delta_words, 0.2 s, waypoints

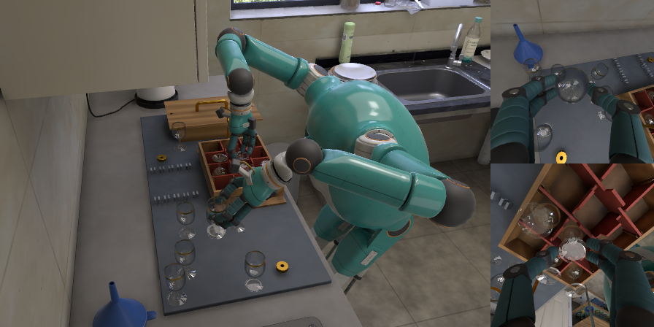R 2 711 1081, 2 100 3, 52 -3 86, 41, tips 0 -29 145, 12 29 147, -12 29 147. L -44 627 734, -71 69 14, 7 -13 99, 39, tips 0 28 145, 12 -28 146, -12 -29 147. Base. Camera 828, 1 57 82, 100 -2 0

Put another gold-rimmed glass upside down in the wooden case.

R right 0 open 5t500498500i500503500m500503500 L right 11 up 22 away 44 tipaway 17 ccw 5 tipleft 2 close 15t500490497i500507498m500509498 B500500500
